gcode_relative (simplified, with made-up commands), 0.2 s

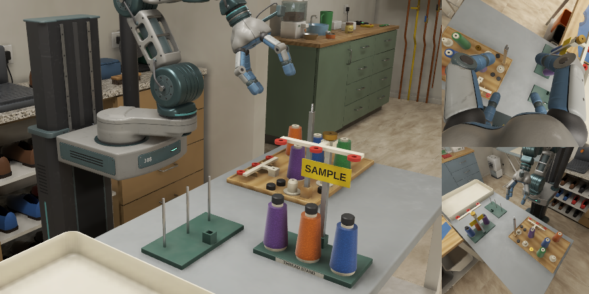R 490 106 1134, 55 8 -83, -23 -94 -24, 109, tips 0 -64 157, 64 0 158, 0 64 158, -64 0 158. Base. Camera 1130 -1015 1398, -55 77 -33, 81 58 1

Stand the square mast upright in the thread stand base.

G91 G1 X4.0 Y23.7 Z0.5 A1.7 B-2.0 C3.8 S109.4
